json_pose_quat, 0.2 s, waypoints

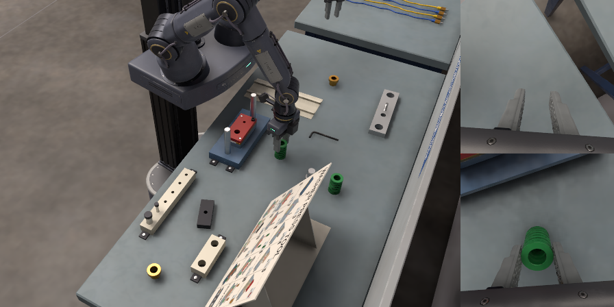R 454 -131 56, 0 0 -100, 4 100 0, 37. L 279 470 172, 0 0 -100, 52 85 0, 30. Base. Camera 975 -1068 1165, -42 53 -74, 79 61 0
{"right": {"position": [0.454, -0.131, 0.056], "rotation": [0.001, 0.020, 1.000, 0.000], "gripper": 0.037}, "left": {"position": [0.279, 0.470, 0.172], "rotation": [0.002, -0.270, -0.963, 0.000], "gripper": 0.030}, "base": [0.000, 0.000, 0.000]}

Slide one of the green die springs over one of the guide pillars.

{"right": {"position": [0.453, -0.131, 0.060], "rotation": [0.002, 0.020, 1.000, 0.001], "gripper": 0.000}}
